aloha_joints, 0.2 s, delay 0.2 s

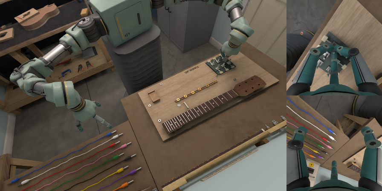R joints 89 74 -80 109 -129 121 84, 419 -422 167, 1 0 -100, 0 100 0, 142, tips 0 -82 147, 71 41 147, -71 41 147. L joints 84 55 -95 91 -141 124 53, 463 421 58, -22 26 -94, 52 85 11, 2, tips 0 8 146, 8 -5 146, -8 -5 146. Torso joints 396. Base. Camera 795 -282 739, -51 17 -84, 53 83 -16
[1.463, 0.956, -1.658, 1.584, -2.468, 2.157, 0.925, 0.01, 0.000, 0.008, 0.146, 0.008, -0.005, 0.146, -0.008, -0.005, 0.146, 1.554, 1.283, -1.401, 1.906, -2.257, 2.116, 1.470, 1.00, 0.000, -0.082, 0.147, 0.071, 0.041, 0.147, -0.071, 0.041, 0.147, 0.396, 0.000, 0.000, 0.000]

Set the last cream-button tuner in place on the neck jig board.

[1.414, 1.024, -1.566, 1.621, -2.410, 2.061, 0.945, 0.00, 0.000, -0.004, 0.140, -0.007, 0.004, 0.136, 0.007, 0.004, 0.136, 1.554, 1.283, -1.401, 1.906, -2.257, 2.116, 1.470, 1.00, 0.000, -0.082, 0.147, 0.071, 0.041, 0.147, -0.071, 0.041, 0.147, 0.396, 0.000, 0.000, 0.000]
